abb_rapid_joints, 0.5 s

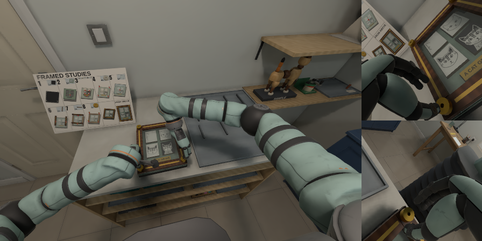R joints 73 29 -70 78 157 -141 -75, 404 -93 94, 0 0 -100, -96 -26 0, 33, tips 12 16 104, 20 62 105, 5 62 106. L joints 41 33 -53 127 64 -133 124, 395 86 92, 0 0 -100, -100 -9 0, 34, tips 13 -16 104, 20 -63 105, 5 -63 106. Torso joints 311. Base. Head -12 42. Camera 107 -16 591, 68 -15 -72, -20 -98 1
T_ROB_R: MoveAbsJ [72.6,28.9,-70.5,77.9,157.0,-140.8,-75.4], vmax, fine, tool0;
T_ROB_R: g_MoveTo 33.3;
T_ROB_R: Set_thumb [12.3,16.3,104.3];
T_ROB_R: Set_index [20.3,62.4,105.3];
T_ROB_R: Set_middle [5.3,62.0,105.5];
T_ROB_L: MoveAbsJ [40.7,32.8,-53.3,126.8,64.1,-133.0,124.4], vmax, fine, tool0;
T_ROB_L: g_MoveTo 33.9;
T_ROB_L: Set_thumb [12.7,-16.1,104.2];
T_ROB_L: Set_index [20.3,-62.6,105.1];
T_ROB_L: Set_middle [5.0,-62.6,105.6];
Set_torso [310.8];
Set_base [0.0,0.0,0.0];
Set_head [-11.5,42.5];

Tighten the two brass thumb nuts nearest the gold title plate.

T_ROB_R: MoveAbsJ [75.4,27.9,-77.2,79.5,154.7,-139.2,-85.9], vmax, fine, tool0;
T_ROB_R: g_MoveTo 33.1;
T_ROB_R: Set_thumb [12.3,16.5,104.3];
T_ROB_R: Set_index [19.6,62.2,104.8];
T_ROB_R: Set_middle [5.3,62.7,105.5];
T_ROB_L: MoveAbsJ [38.1,29.0,-53.3,125.5,65.1,-141.9,134.4], vmax, fine, tool0;
T_ROB_L: g_MoveTo 34.5;
T_ROB_L: Set_thumb [12.8,-15.9,104.2];
T_ROB_L: Set_index [19.5,-62.7,105.3];
Set_base [-0.2,0.0,0.0];
